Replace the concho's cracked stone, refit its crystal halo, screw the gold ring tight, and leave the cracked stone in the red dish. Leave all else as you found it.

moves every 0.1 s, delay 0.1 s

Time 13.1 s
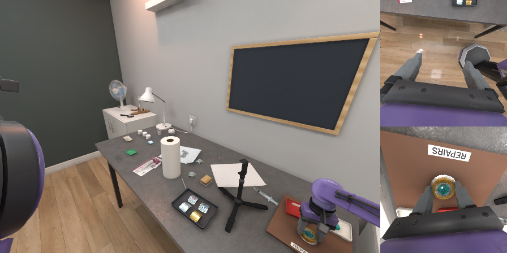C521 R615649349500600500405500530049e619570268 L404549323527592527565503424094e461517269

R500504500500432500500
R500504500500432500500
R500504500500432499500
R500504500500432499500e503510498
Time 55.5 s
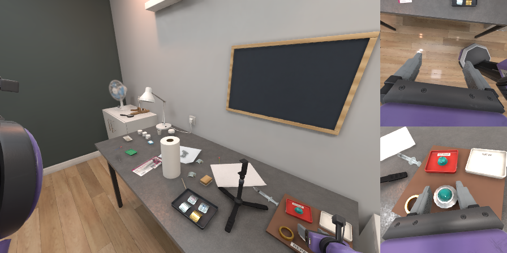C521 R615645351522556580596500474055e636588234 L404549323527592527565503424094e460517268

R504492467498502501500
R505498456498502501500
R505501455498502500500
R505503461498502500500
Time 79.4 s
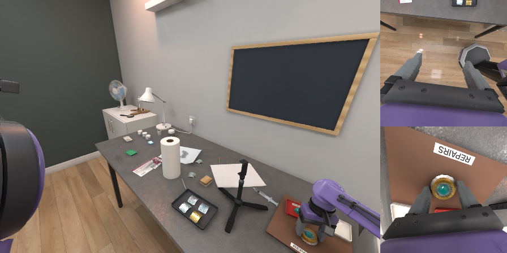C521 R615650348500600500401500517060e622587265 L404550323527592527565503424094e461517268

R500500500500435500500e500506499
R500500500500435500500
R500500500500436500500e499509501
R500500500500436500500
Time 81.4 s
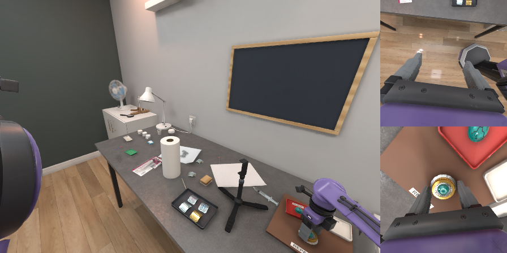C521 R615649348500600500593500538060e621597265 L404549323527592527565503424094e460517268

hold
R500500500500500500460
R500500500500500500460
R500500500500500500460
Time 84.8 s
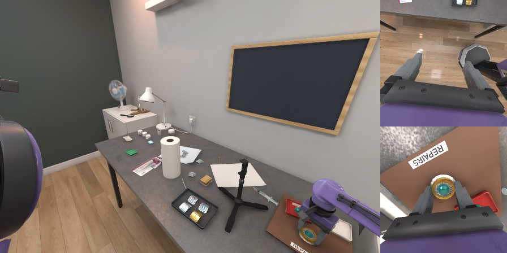C521 R615650349500600500456500590049e622584266 L404550323527592527565503424094e461517268

R499502499500544500500
R499500500
hold
R499499500500502501500
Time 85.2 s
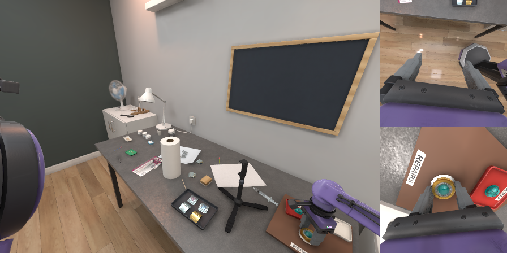C521 R615650348501600500503500600049e622583266 L404550323527592527565503424094e461517268

hold
hold
hold
hold
R500498500500496500510
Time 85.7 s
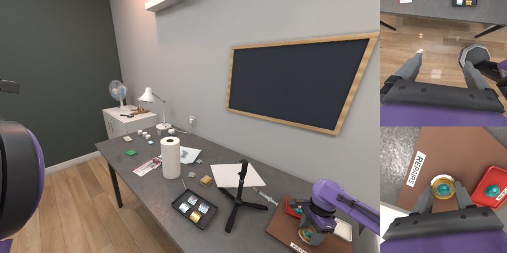C521 R614650348500600500504500600049e622583266 L404550323527592527565503424094e461517268

R500497500500490500500
R500497500500471500500
R500498500500452500500e501506499
R500500500500438500500
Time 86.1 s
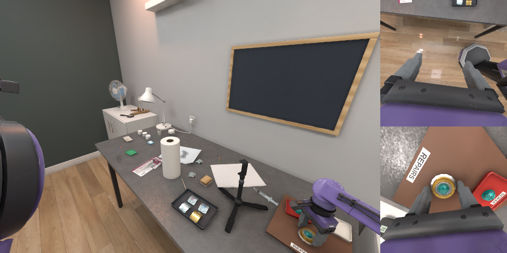C521 R615649349500600500483500599059e622582266 L404550323527592527565503424094e461517268

R500501499500433499500
R500500500500432500500e500508499
R500500500500432500500
R500500500500432500500e500511499
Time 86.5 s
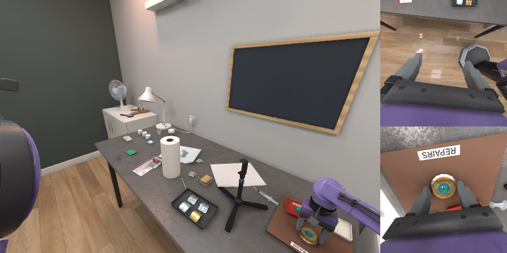C521 R614648349500600500418500557059e622584265 L404549323527592527565503424094e460516268

R500500500500432500500
R500500500500432500500
R501500500500433500500e499508501
R500500500500432500500
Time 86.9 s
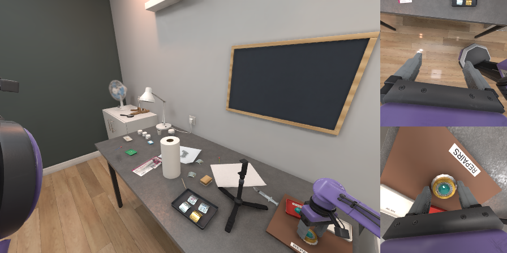C521 R614649349500600500403500478059e622587265 L404550323527592527565503424094e460517268

R500500499500432500500
R500500500500432500500e500507498
R500500500500432500500
R500500500500432500500e499510500
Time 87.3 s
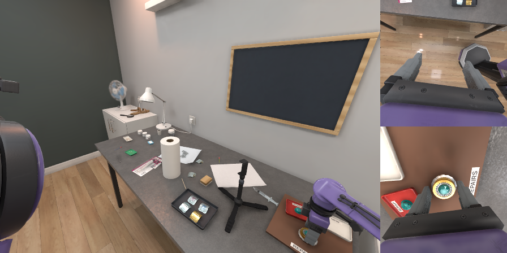C521 R615649348500600500450500413059e622589265 L404550323527592527565503424094e461516268

R500499500500432500500
R500500500500432500500
R500500500501432500500e500508498
R500500500501432500500
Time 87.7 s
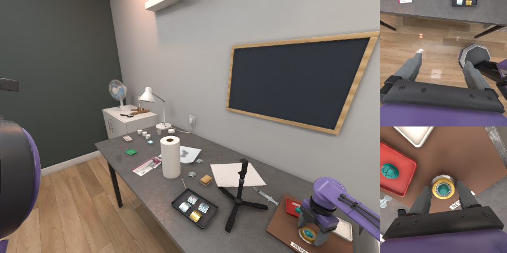C521 R615648348500600499530500405059e622592265 L404549323527592527565503424094e460517268

R500500500500436500500
R500500500500455500500e499505499
hold
hold
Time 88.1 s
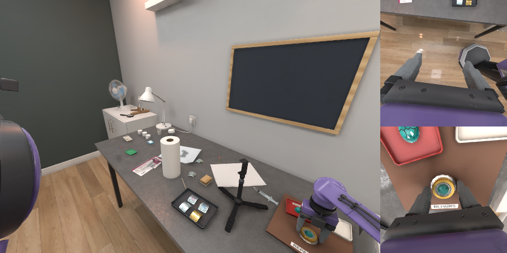C521 R615648348500600500584500445059e622594265 L404549323527592527565503424094e460517268

hold
hold
R500500500500500500460
R500500500500500500460
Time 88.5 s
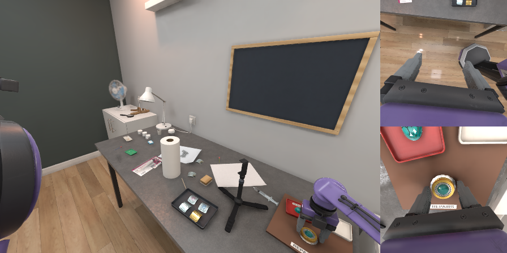C521 R615649348500600500585500447057e622595265 L404549323527592527565503424094e460517268

R500500500500500500460
R500500500500500500490
R500501500500500500490
R500504500500500500490
R500506500500512500500
R500506500500533500500
R500506500500553500500e501498499
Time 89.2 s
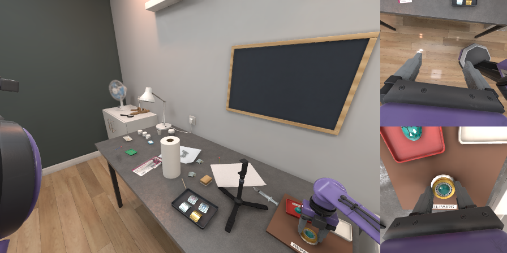C521 R615649349500600500583500445049e622595265 L404549323527592527565503424094e461517268

R500506500500563500500e501498499
R500506500500567500500e500499501
R500506500500567501500
R500506500500567501500
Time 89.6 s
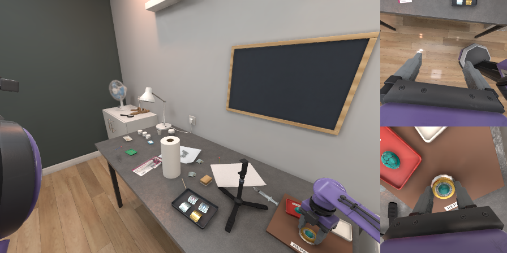C521 R615649349501600500530500405049e622593265 L404549323527592527565503424094e461517268

R500506500500567501500e501495501
R500506501500567500500e500497501
R500506501500567500500e500496502
R500506501500567500500e500494502
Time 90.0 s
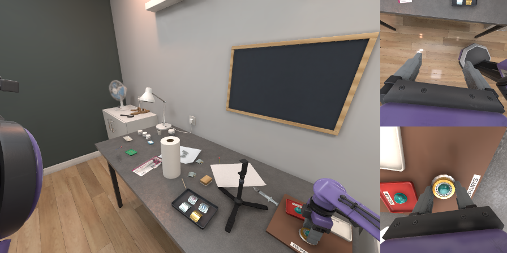C521 R615649349500600500452500412049e622591265 L404549323527592527565503424094e461517269

R500505501500567500500e500495501
R500505501500567500500e500496501
R500505501500567500500
R500505501500555500500
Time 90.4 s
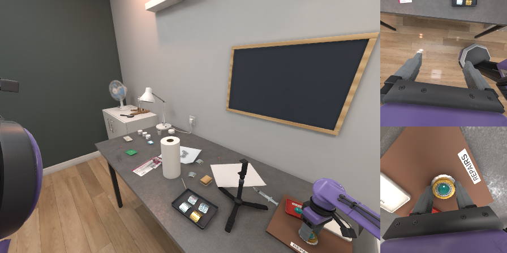C521 R615649349500600500403500474049e622589266 L404550323527592527565503424094e461517269

R500505501500533500500
R500505501500514500500
hold
hold
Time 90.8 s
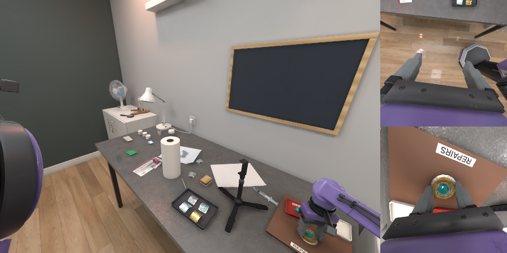C521 R615649349500600500402500522049e623587266 L404550323527592527565503424094e461517269

hold
R500507501500508500500
R500509501500516500500
R500510501500522500500
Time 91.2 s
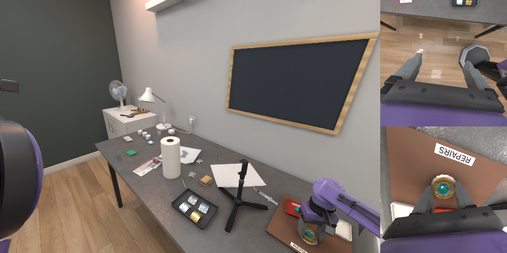C521 R615649349500600500404500528049e623586266 L404550323527592527565503424094e461517269

R500510501500523500500e500503499
R501510501499522501500
R501511501499521501500
R501511501499521501500
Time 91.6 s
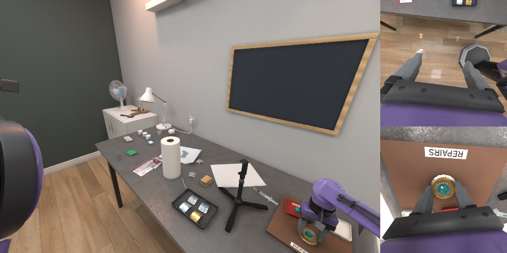C521 R615649349500600500414500551049e623586266 L404549323527592527565503424094e461517269

R501511501500521500500
R501511501500516500500
R501511500
hold
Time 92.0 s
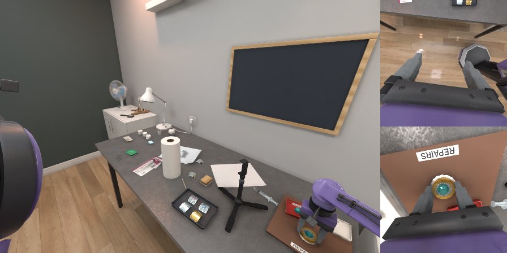C521 R615649349500600501426500568049e623585266 L404549323527592527565503424094e461517269

R501502502500500500500
hold
hold
R501502501
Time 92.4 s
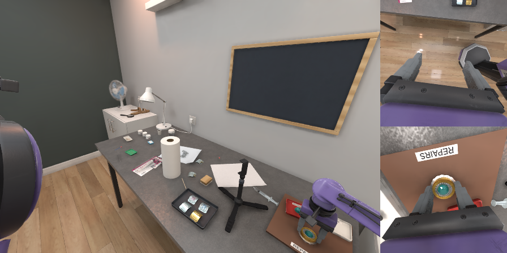C521 R615649349500600501427500568049e622584266 L404549323527592527565503424094e461517268

hold
R500500500500500500500
hold
hold
hold
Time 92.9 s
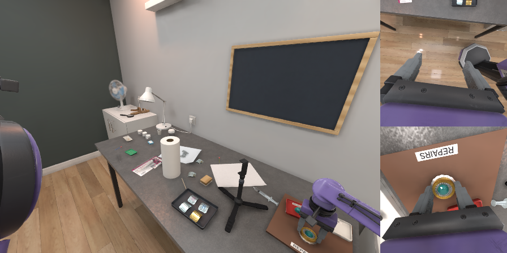C521 R614649349500600501427500568049e622584265 L404549323527592527565503424094e460517268

R500500500500500500510
R500500500500500500509
hold
hold
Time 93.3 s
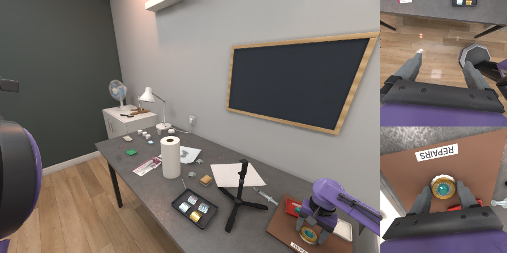C521 R614649349500600501427500568058e622584265 L404549323527592527565503424094e460517268

hold
R500496500
R501491500
R500478499501500499500
R500467498504500498500
R498465495509500496500
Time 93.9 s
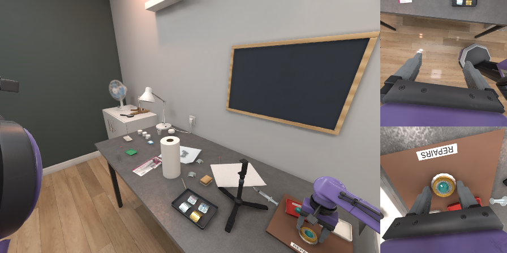C521 R615646349500600501427500568058e623583265 L404549323527592527565503424094e460517268

R497474492515500494500e520495467
R496484490519500492500
R496489489521500492500
R496489489521500492500
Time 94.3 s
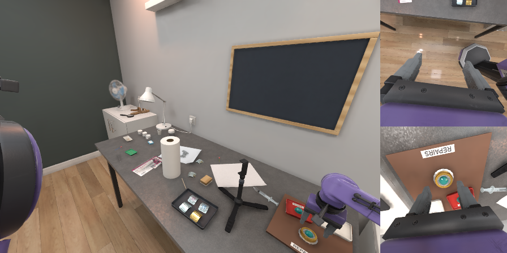C521 R614636346507598516427494568058e629580256 L404550323527592527565503424094e461517268

R495489489521499492500
R495489488521499491500
R495489488521500491500
R495489488520500492500
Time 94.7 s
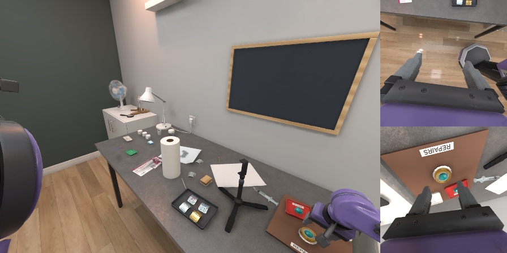C521 R612632343516590541425484564058e635581242 L404550323527592527565503424094e460517268

R495490489519500492500
R496491491516500493500
R497493493513500495500
R498495496508500497500
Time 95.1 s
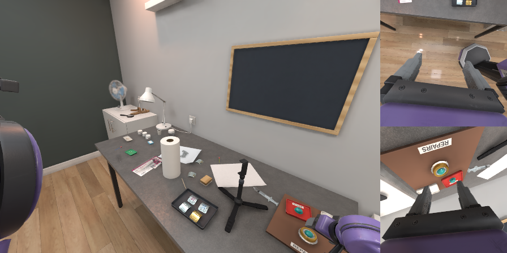C521 R611629339524576561423476560058e637582231 L404550323527592527565503424094e460517268

hold
hold
hold
hold
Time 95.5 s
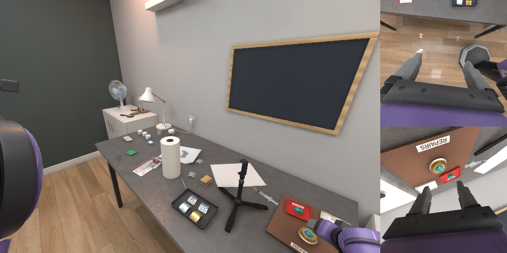C521 R610628337526570566423474558058e637583228 L404550323527592527565503424094e460517268

hold
hold
hold
hold
